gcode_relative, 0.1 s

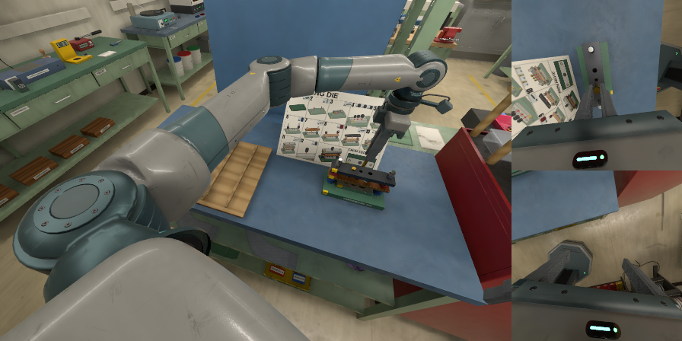R 439 -284 232, 0 0 -100, 0 -100 0, 128. L 702 83 194, -1 0 -100, -93 -38 1, 15. Base. Head 42 48. Camera 115 51 637, 49 45 -75, 67 -74 0

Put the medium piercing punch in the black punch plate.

T2 G91 G1 X0.4 Y0.0 Z-2.4 A0.0 B0.0 C0.0 S0.0
